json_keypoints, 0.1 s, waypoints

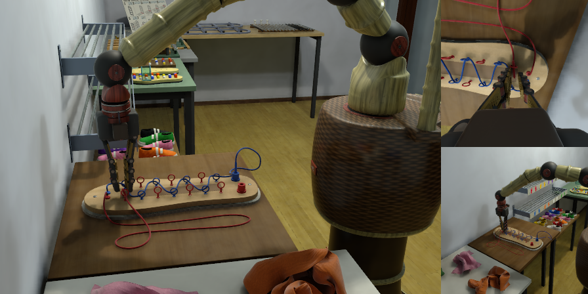R 743 248 59, 0 0 -100, 96 29 -1, 16. Camera 576 1277 556, -6 -93 -37, -100 7 1
{"arm": {"points": [743.5, 248.0, 178.8, 725.9, 242.4, 58.9, 760.0, 252.8, 58.7]}}

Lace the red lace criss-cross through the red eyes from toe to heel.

{"arm": {"points": [743.9, 248.4, 164.9, 727.7, 242.5, 45.0, 759.0, 253.1, 44.8]}}
